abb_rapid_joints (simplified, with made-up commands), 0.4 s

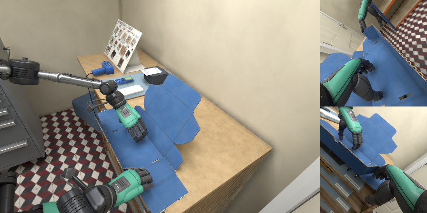R joints 0 14 -4 123 18 -60 -2, 492 -179 823, 28 9 -96, 93 23 29, 61, tips 15 10 125, 21 84 126, 4 88 125, -13 92 121, -28 93 108. L joints 67 30 -69 76 84 -50 -56, 592 40 818, 29 0 -96, -9 100 -3, 70, tips 15 -4 124, 21 -89 126, 4 -89 126, -12 -90 122, -28 -92 108. Torso joints 241. Base. Camera 393 -429 1366, 45 65 -61, 85 -52 7
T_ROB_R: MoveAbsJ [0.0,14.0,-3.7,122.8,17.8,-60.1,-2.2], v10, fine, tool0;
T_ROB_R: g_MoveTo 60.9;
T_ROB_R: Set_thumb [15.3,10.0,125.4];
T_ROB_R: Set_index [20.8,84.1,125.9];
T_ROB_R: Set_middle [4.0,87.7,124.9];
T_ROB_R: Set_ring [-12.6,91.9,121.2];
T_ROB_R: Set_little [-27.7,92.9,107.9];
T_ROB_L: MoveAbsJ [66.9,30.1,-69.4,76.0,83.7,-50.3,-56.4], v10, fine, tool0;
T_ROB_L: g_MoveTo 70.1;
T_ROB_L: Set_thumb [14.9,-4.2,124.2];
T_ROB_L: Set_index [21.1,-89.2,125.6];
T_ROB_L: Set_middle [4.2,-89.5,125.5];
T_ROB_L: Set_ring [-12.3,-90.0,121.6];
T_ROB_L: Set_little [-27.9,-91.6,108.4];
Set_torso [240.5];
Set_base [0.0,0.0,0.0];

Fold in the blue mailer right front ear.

T_ROB_R: MoveAbsJ [15.3,11.9,-11.6,119.6,12.5,-82.8,11.7], v200, fine, tool0;
T_ROB_R: g_MoveTo 70.8;
T_ROB_R: Set_thumb [15.3,5.4,124.6];
T_ROB_R: Set_index [20.7,91.9,124.8];
T_ROB_R: Set_middle [3.9,88.4,125.4];
T_ROB_R: Set_ring [-12.6,88.7,121.2];
T_ROB_R: Set_little [-27.7,90.6,108.5];
T_ROB_L: MoveAbsJ [65.8,29.6,-69.5,74.3,84.3,-49.7,-58.0], v30, fine, tool0;
T_ROB_L: g_MoveTo 55.1;
T_ROB_L: Set_thumb [22.7,-11.0,125.5];
T_ROB_L: Set_index [21.3,-82.0,126.2];
T_ROB_L: Set_middle [4.2,-89.8,125.5];
T_ROB_L: Set_ring [-12.3,-89.8,121.6];
T_ROB_L: Set_little [-27.9,-91.6,108.8];
Set_base [-0.1,-0.1,0.0];
